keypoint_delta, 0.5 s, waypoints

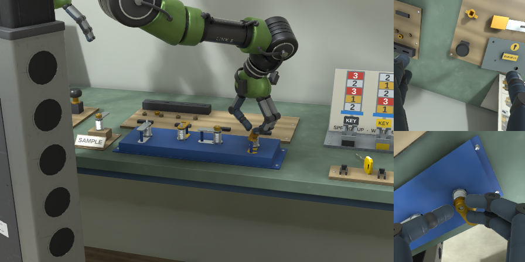R 126 497 1301, 4 100 -4, 74 -6 -68, 14, tips 0 -16 129, 12 15 130, -12 15 130. L -368 337 1613, 14 99 -2, -98 15 10, 126, tips 0 75 145, 12 -74 147, -12 -74 147. Base. Camera 552, -1 35 94, 100 1 0

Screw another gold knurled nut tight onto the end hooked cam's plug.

R501502498501498498490500508t500504501i500496501m500495500 L500500500 B500500500
